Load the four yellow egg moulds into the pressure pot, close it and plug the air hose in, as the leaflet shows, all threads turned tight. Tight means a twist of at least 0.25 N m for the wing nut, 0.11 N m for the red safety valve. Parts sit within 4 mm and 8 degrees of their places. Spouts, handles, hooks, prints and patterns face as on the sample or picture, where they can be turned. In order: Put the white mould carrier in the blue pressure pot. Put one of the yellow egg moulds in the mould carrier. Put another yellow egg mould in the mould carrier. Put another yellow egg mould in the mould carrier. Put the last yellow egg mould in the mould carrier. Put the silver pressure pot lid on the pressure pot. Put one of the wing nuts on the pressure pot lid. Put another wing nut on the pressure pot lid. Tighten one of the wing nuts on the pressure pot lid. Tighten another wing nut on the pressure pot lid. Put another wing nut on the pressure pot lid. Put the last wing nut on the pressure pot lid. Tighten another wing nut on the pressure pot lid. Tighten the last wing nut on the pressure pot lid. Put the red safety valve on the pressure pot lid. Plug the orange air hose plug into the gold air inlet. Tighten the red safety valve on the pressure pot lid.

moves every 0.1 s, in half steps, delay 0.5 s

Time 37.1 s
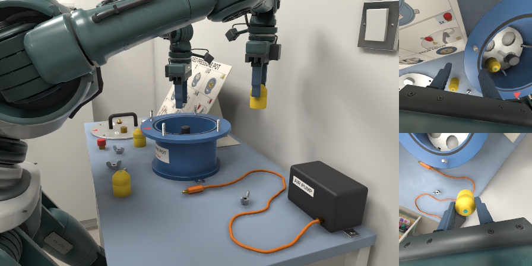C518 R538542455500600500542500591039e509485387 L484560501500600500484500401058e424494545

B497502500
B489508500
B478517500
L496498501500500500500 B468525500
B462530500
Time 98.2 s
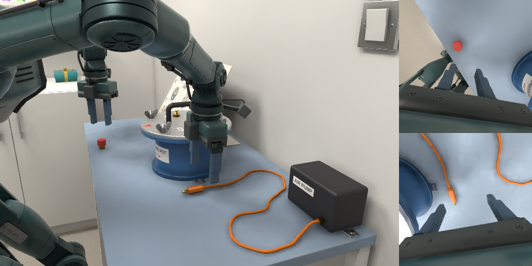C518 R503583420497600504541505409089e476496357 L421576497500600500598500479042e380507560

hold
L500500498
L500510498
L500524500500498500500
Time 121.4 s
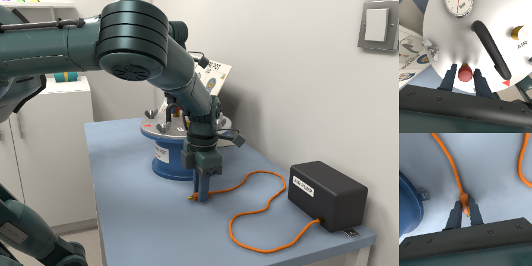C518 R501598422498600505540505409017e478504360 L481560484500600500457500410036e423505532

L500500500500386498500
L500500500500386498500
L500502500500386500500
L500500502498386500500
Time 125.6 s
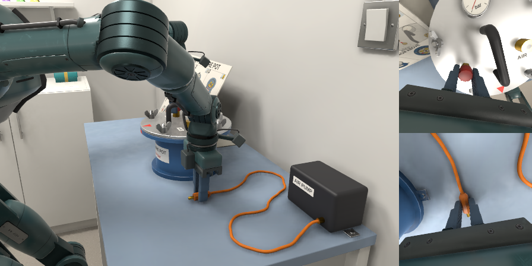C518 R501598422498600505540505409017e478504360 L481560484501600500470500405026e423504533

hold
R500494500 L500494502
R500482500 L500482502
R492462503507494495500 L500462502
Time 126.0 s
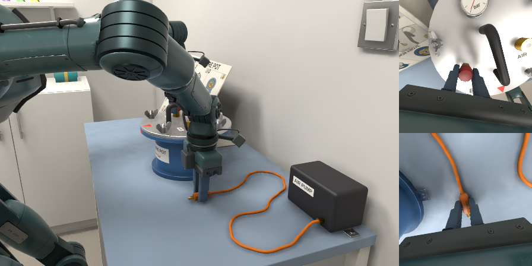C518 R501598422498600505540505409017e478504360 L481560484501600500470500405032e423504533

R483438506517488490500 L499444504500498500500
R469420510530480484500 L492442513500492500500
R456408516543470478500e457472403 L482458531500484500500
R448406521551464473500 L469478553500474500500
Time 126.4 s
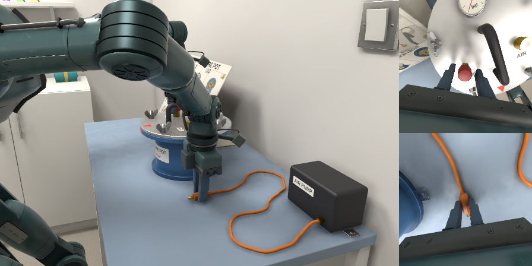C518 R501597422498600505540505409017e478503360 L481559484501600500468500405042e423504533

R453404528555462472500 L457496574500464500500
R468402535557462472500 L449506590500458500500
R485400542557462472500 L448510596500454502500
R502402548555460472500 L446510596500454502500e421502555
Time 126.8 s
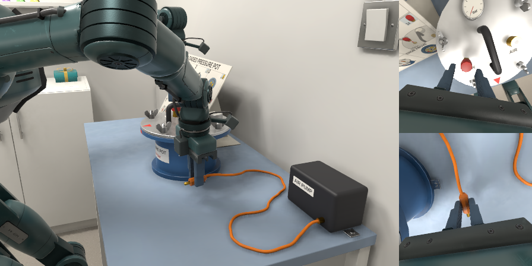C518 R496583424506598521551515415017e472497345 L480549486501600500472500404042e420499535

R519404554555460472500 L448510594500454500500
R530410555553464473500 L449508590500456500500
R531422552551466473500 L453508583500460500500
R523442551551466475500 L461508570500466502500
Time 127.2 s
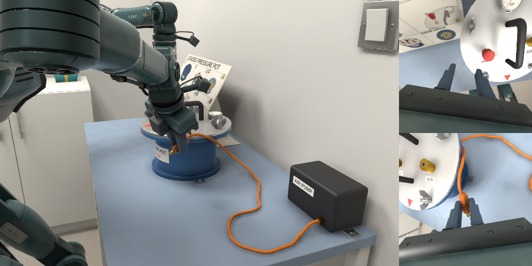C518 R488563430514580559575530441017e461500327 L471548502501600500498500400042e407500547

R515472550551466475500 L472506548500476502500
R506502546549468475500 L486504528500486502500
R496530543547470476500 L494502513
R489544538545472478500
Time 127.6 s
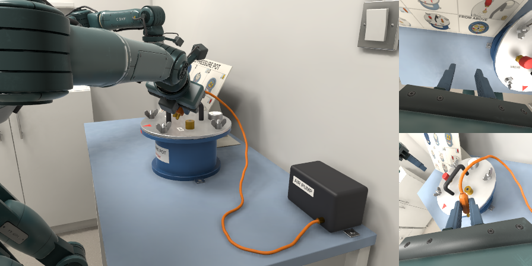C518 R493543441508550586593528475017e460508326 L461550521501600500530500405042e391501556

R490542528534480483500
R494526517521488489500
R497512508
hold
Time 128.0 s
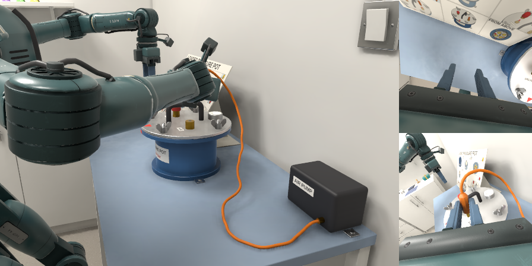C518 R496540451493519598599513505017e464529334 L456551530500600500545500411042e386502558

R500500500
hold
hold
hold
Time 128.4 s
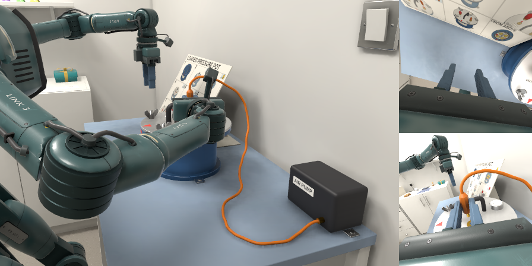C518 R494548456481500598598500519017e464542341 L455551531500600500545500411042e386502558

R500508500502500500500
R500518502
R502524502
R502524502500500498500
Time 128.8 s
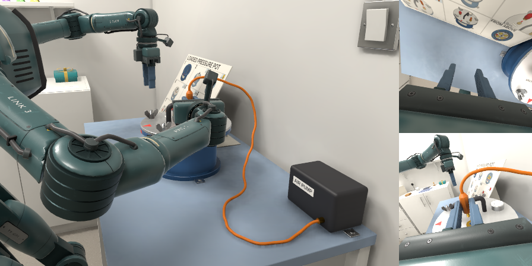C518 R494548456481500598598500519017e464542341 L456551531500600500545500411042e386502558

R500524502
R500522502
R500520500
R502522500
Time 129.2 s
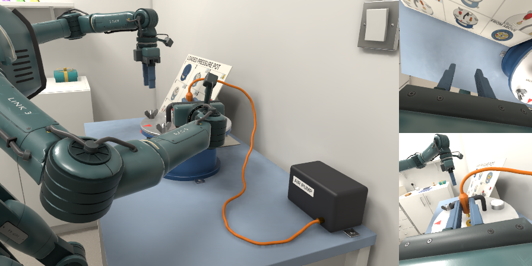C518 R494550456481499598598500519017e463544342 L456551531500600500545500411042e386502558

R502528500
R502536500
R504536499
R504542499
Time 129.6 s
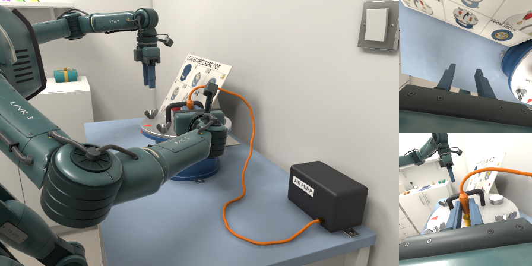C518 R494555457480500598598499520017e463546343 L455551531500600500545500410042e386502558

hold
L504502501500500500500
hold
hold
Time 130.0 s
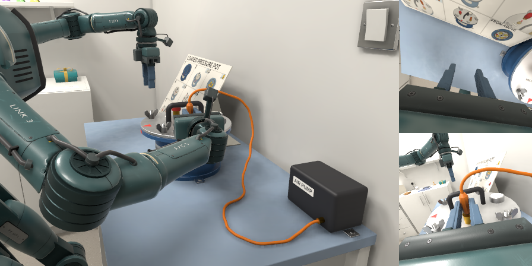C518 R494556457480497598598498520017e462548344 L455551530500600500545500410042e386502558

R504546501
R504550501
R504554501488502500500
R504558501
hold
R504552499
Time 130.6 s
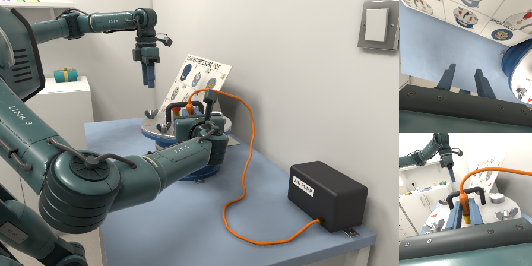C518 R494556457480496598598498520017e462549344 L455551530501600501545500410042e386502558

L504502501
hold
hold
R504544499
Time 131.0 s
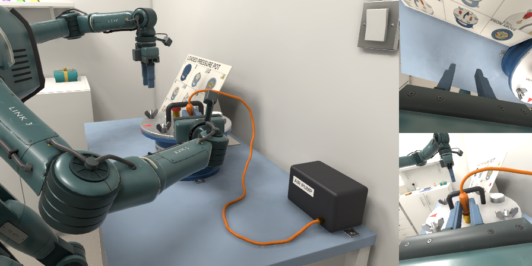C518 R494558457479496598598498521017e462549344 L455551530501600501545500411042e386502558

R504538499
R504528499
R504516499
R504506499492502501500
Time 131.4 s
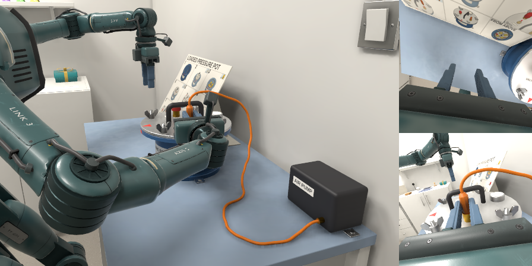C518 R494558457479496598598498521017e462549344 L455550530501600501545500410042e386502558

R504498497
R504496497498502500500
R502494498
hold
hold
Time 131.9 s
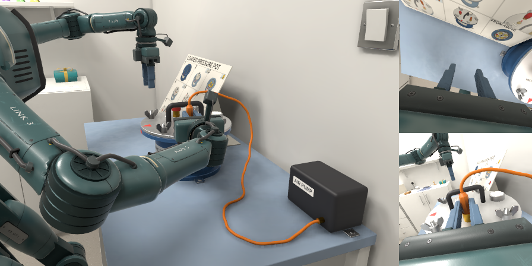C518 R494558457480499598598499520017e462548344 L455551531501600500545500411042e386503558

R500500500500500500500
hold
hold
hold
R500500498500500500516
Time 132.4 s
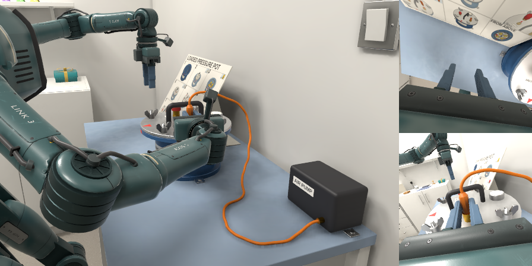C518 R494558457480500598598500520017e462548343 L456551531501600500545500410042e386502558

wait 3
R500500500
R503496492
R507492479
R511486460
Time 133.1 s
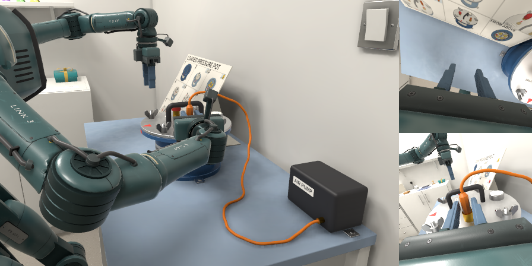C518 R494558457480500598598500520032e462547343 L456551531501600500545500410042e386502558

R513478444
R512466438
R510460442
R509466458
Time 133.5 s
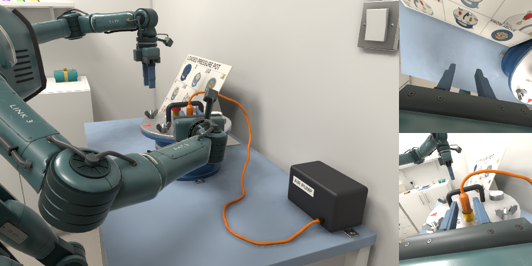C518 R494557455480500598598500520033e462547342 L456551531501600500545500410042e386502558

R507478475
R502488488
hold
hold
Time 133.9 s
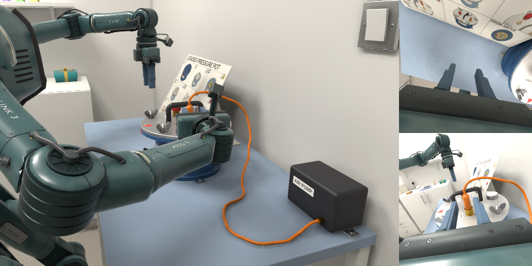C518 R496551444481500598598500519033e459543336 L456551531501600500545500410042e386502558

hold
hold
hold
hold
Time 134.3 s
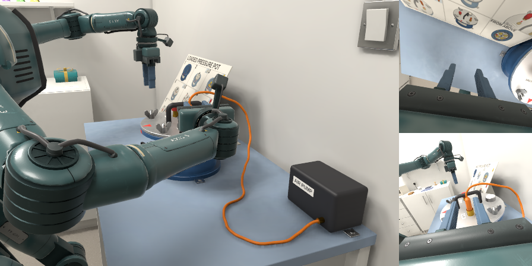C518 R498547439481500598598500519033e458540331 L456551531501600500545500411042e386502558

hold
hold
hold
hold
hold
R500500500500500498500
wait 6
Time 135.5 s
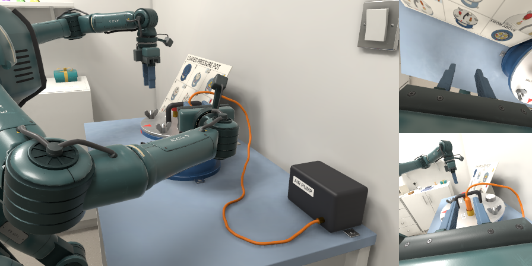C518 R498547439480500598598499520033e458540331 L456551531501600500545500410042e386502558

hold
hold
hold
hold
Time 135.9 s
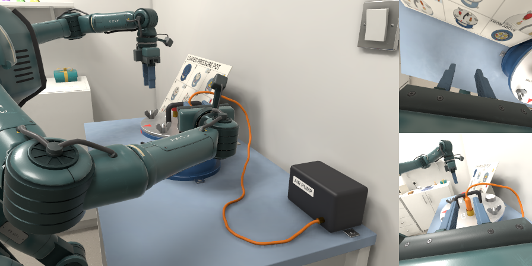C518 R498547439480500598598499520033e458540331 L456551531501600500545500410042e386502558

done
